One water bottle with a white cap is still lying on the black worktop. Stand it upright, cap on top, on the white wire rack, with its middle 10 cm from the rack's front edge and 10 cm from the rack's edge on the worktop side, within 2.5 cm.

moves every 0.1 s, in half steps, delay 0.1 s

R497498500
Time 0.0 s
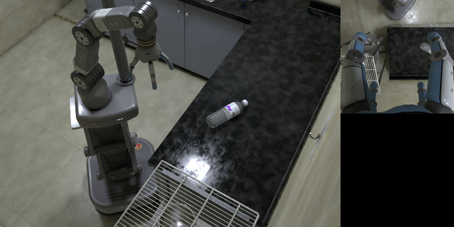C554 R472699446500600499598500521126t500427623i572500623m500572623r428500623e419676475

R505506506
R518520511502502499500
R531534518502506499500
R544546526502508496500
R553558531502508496500
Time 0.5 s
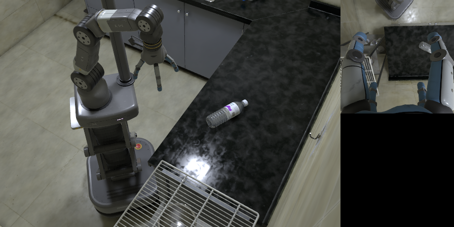C554 R477705449500600500598500519126t500427623i572500623m500572623r428500623e420676476

R559566534502508496500
R561570537503510495500
R561570537502510493500
R560570538502510493500
R558572540503510492500
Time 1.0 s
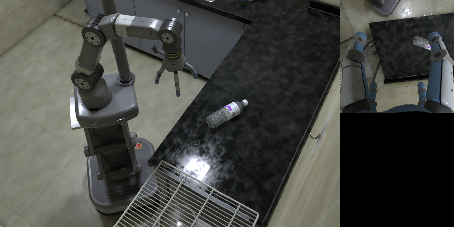C554 R494725459505600502599495510126t500427623i572500623m500572623r428500623e426678477

R558574540502510490500
R557572538502510490500
R557574538502512490500
R555574537501512489500
R554576538501510489500
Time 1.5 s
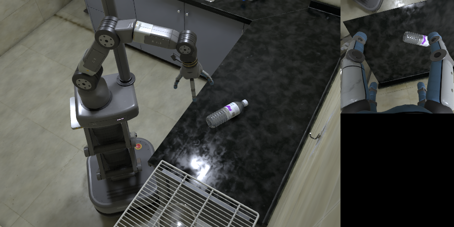C554 R511746469513599503599487499126t500427623i572500623m500572623r428500623e435683479

R551576538501510489500
R550578536500512487500
R550580536500512487500
R550580536501510486500
R549582535501508486500
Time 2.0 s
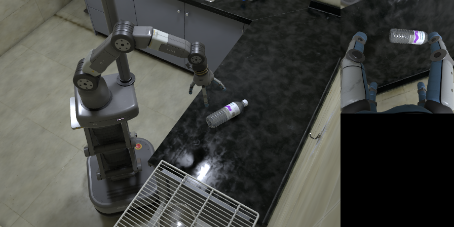C554 R527768480523597501597477489126t500427623i572500623m500572623r428500623e446691483

R544582533501508486500
R543584531501508486500
R542582527502506487500
R538576523502504490500
R531566518501502492500
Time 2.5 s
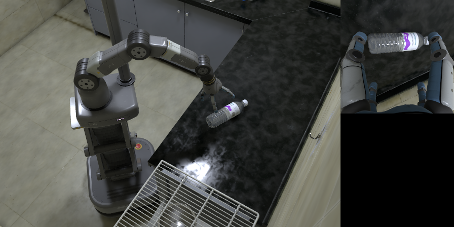C554 R540792488534594500592466482126t500427623i572500623m500572623r428500623e458704487

R525556513502502493500
R518544506
R513532502
R506518500
hold
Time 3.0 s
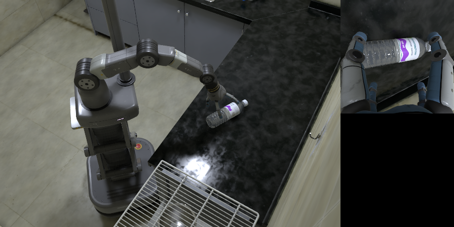C554 R546805491537593501591463481126t500427623i572500623m500572623r428500623e465717488

R499498498
hold
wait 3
R496494501
hold
hold
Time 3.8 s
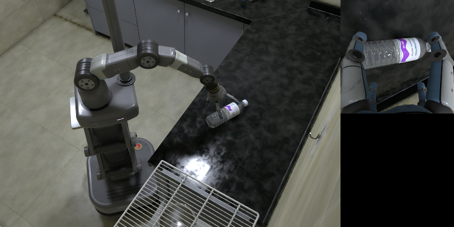C554 R546805491538593501591463481126t500427623i572500623m500572623r428500623e465718488

R498500501t500501500i499500500m500499500r501500500
R507514502t500505500i495500500m500495500r505500500
R517532501499500498500
R520542501t500504500i496500500m500496500r504500500
R520544501t500503500i496500500m500496500r504500500
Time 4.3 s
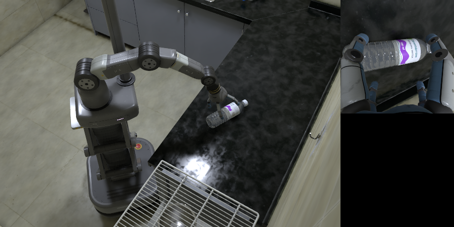C554 R548809491538593500591463481123t500432623i568500624m500568624r432500624e466722488

R517540501t500503500i496500500m500496500r504500500
R514534501t500503500i496500500m500496500r504500500
R510526499t500503500i496500500m500496500r504500500
R506518500t500503500i496500500m500496500r504500500
R502508499t500503500m500496500
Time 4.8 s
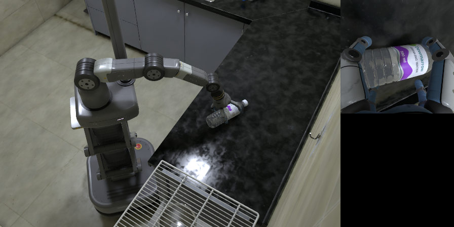C554 R553820491538593500591463481112t500437623i562500624m500562624r438500624e469737488

R499502498t500503500i496500500m500496500r504500500
R497498500t500503500m500496500
R497500500t500503500i496500500m500496500r504500500
Rt500498500i496500500m500496500r504500500
Ri496500500m500496500r504500500
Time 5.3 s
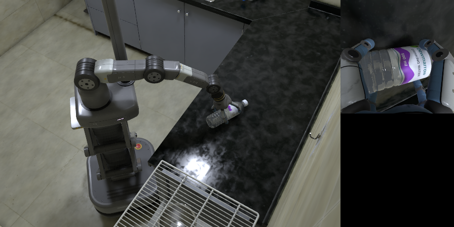C554 R553822491538592500591463481101t500442624i557500624m500556624r443500624e469740488

R497498500i496500500m500496500r504500500
R497500500i496500500m500496500r504500500
Ri496500500m500496500r504500500
Ri501500500m500501500r504500500
Rr504500500
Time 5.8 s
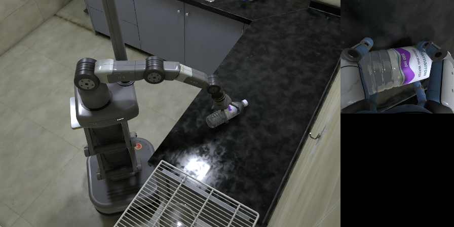C554 R554822491538592500591463481100t500439624i552500623m500552623r449500623e469741488

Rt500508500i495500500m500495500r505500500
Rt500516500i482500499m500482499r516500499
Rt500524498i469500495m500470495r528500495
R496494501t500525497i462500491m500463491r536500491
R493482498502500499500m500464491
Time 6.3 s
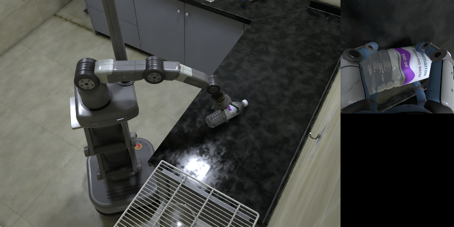C554 R554822491538592500591462481086t500449623i549500623m500548623r453500623e469741488

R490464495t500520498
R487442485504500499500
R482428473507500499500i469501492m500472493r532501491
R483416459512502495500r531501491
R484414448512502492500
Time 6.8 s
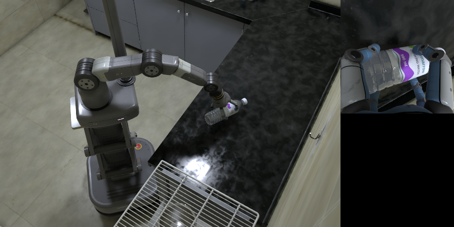C554 R551810486540592505590462479077t500452623i544500623m500542623r457500623e468727486

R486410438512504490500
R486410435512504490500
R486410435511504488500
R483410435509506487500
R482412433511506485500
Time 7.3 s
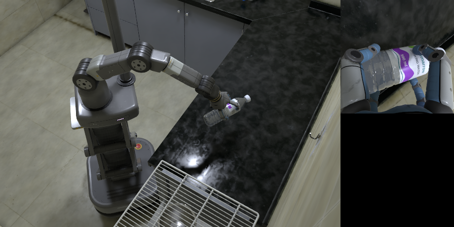C554 R548787469550586513584455471076t500452623i544500623m500542623r457500623e460709475

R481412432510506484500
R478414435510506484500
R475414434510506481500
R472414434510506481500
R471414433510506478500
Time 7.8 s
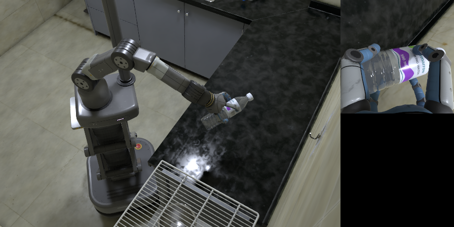C554 R543764450565574518574445461076t500452623i544500623m500542623r457500623e449697466

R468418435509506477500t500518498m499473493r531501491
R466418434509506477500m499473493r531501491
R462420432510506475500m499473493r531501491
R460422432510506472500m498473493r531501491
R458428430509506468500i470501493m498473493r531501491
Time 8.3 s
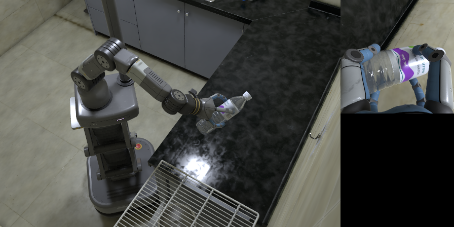C554 R535742431581555520557434451076t500452623i544500623m500542623r457500623e437690459

R456432427510508465500i470501493m498473493r531501491
R454438426510510465500i470501492m498473492r531501491
R450446424508510467500i470501492m498473492r531501491
R449456423507512465500i470501492m498473492r531501491
R448464421507514465500i470501492m498473492r531501491
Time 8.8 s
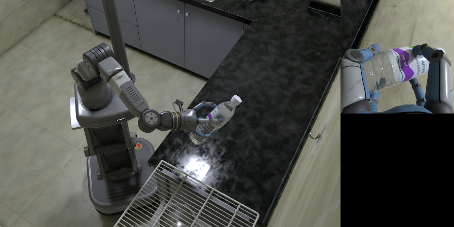C554 R523726410595525517530425441076t500452623i544500623m500542623r457500623e428688452

R445476421505514466500i470501492m498473492r531501491
R441484419505516466500i470501492m498473492r530501491
R435494419507518468500i470501492m498473492r530501491
R432502419505520469500i470501492m497473492r530501491
R430512423504522470500i470501492m497473492r530501491
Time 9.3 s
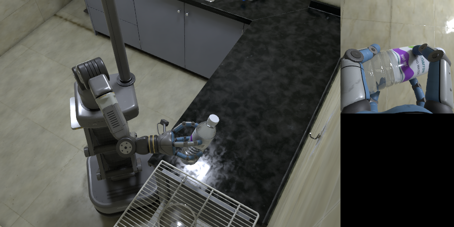C554 R507722387600493502496424435076t500452623i544500623m500542623r457500623e423694442

R432520427503524473500i470501492m497473492r530501491
R434528436504522478500i470501492m497473492r530501491
R439532445503520482500i470501492m497473492r530501491
R449532457501518486500i470501492m497473492r530501491
R460530469501514489500i470501492m497473492r530501491
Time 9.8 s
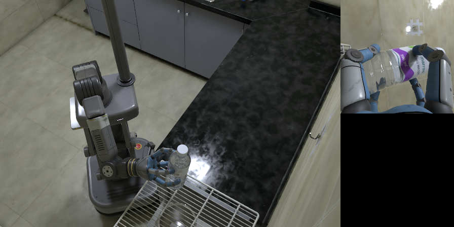C554 R490730368594472482467430437076t500452623i544500623m500542623r457500623e419703431

R470524481502510493500i470501492m497473492r530501491
R481518490502506496500i470501492m497473492r530501491
R489508496502504496500i470501492m497473492r530501491
Ri470501492m496473492r530501491
R500496503500500500500i470501492m496473492r530501491
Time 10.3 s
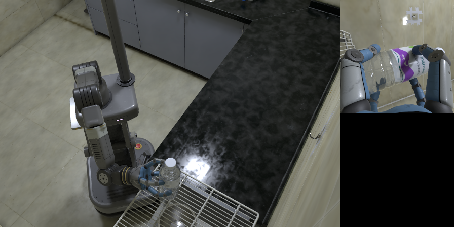C554 R484736363591467474458433439076t500452623i544500623m500542623r457500623e417709427

Ri470501492m496473492r530501491
R497496503i470501492m496473492r530501491
R495498504500500497500i470501492m496473492r530501491
R494500508500500494500i470501492m496473492r530501491
R494500508499500493500i470501492m496473492r530501491
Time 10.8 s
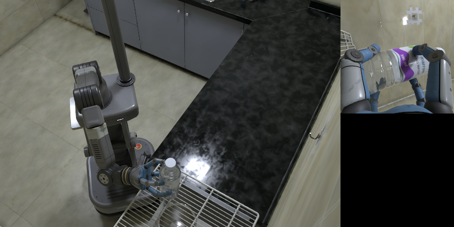C554 R484736364591466474458433438076t500452623i544500623m500542623r457500623e418709427

R495500507499500493500i470501492m496473492r530501491
R495502507499500493500i470501492m496473492r530501491
R495502510498500494500i470501492m496473492r531501491
R495502507499500496500i471501492m496473492r531501491
R497504503i471501492m496473492r531501491
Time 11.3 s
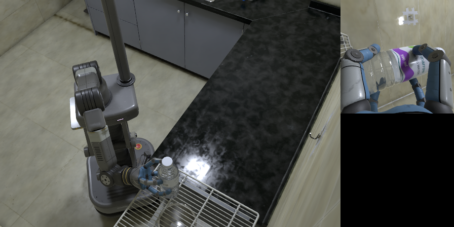C554 R483738365589461475454435439076t500452623i544500623m500542623r457500623e418711426

R498506501i471502492m496473492r531501491
R497506503i471502492m496473492r531501491
R497506503i471502492m496473492r531501490
R497506503i471502492m496473492r531502490
R498494501i471502492m496472492r531502490
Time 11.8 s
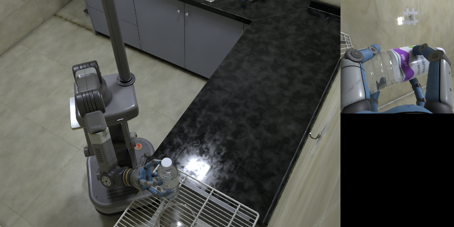C554 R483740365588460475454435439076t500453623i544500623m500542623r458500623e419713425

Ri471502492m496473492r531502490
Ri471502492m495473492r531502490
Ri471502492m495473492r531502490
Ri471502492m495473492r531502490
Ri471502492m495473492r531502490
R497496503t500511500i482501497m497483497r519501496
Rt500502500i497500500m499497500r503500500
Rt500498500i502500500m500502500r498500500
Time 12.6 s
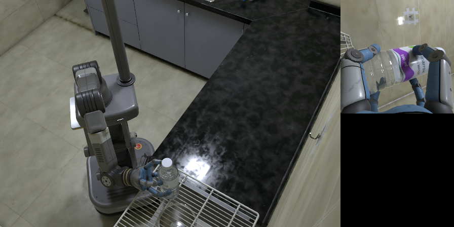C554 R483740365588461475454436439076t500452623i544500623m500541623r457500623e419713425

Rt500497500i503500500m500503500r497500500
Rt500493500i508500500m500511500r491500500
Rt500480499i521500499m500525499r478500499
Rt500475498i531500497m500529499r470500498
Rt500486500i520500499m500519499r481500499
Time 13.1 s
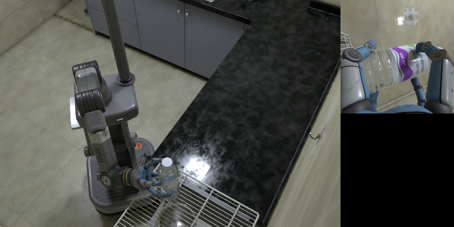C554 R483740365588460475454436439100t500441624i555500624m500554624r445500624e419713425

Rt500495499i507500499r493500499
Rt500501500i498500501r501500500
R490498504t500501500m500499500
R472496508r501500500
R454492514i499500500
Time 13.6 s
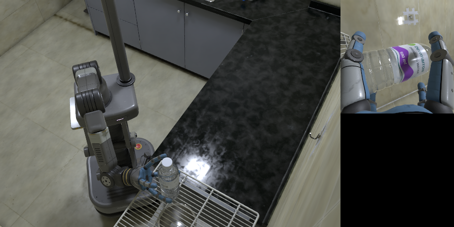C554 R483740365588460475454436439126t500426623i574500623m500573623r427500623e418713425

R435486519
R425482523
R422474523
R426470522
R439474518
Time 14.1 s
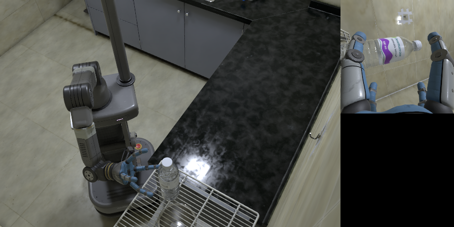C554 R466736370588460474454436439126t500427623i572500623m500572623r428500623e409705427

R459480514
R480488507
hold
hold
hold
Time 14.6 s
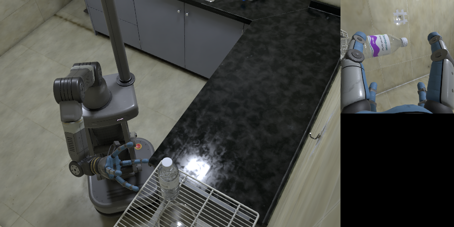C554 R457732373588460475454436439126t500427623i572500623m500572623r428500623e404701430

hold
hold
R500498503
hold
hold
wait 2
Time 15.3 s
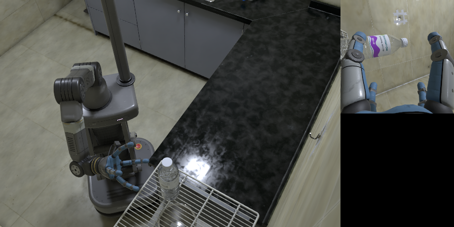C554 R457732373588460475454436439126t500427623i572500623m500572623r428500623e404701430

hold
hold
hold
hold
hold
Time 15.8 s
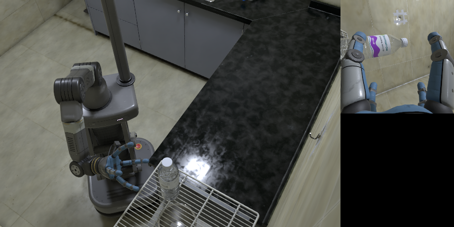C554 R457732373588460475454436439126t500427623i572500623m500572623r428500623e404701430

done
